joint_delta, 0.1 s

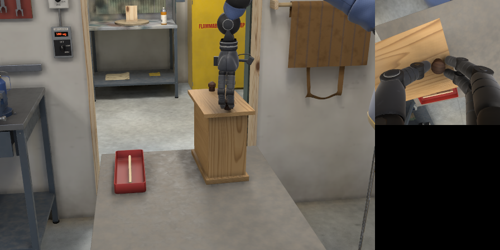R joints 122 30 -116 118 -68 20 94, 657 -99 304, -1 1 -100, 13 99 1, 28, tips 0 -26 176, 15 24 178, -15 25 178. Torso joints 794. Base. Camera 668 1509 797, 8 -94 -34, -100 -8 -1

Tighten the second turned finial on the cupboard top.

R509499487500515503280501t500500500i500500500m500499500 B500500500
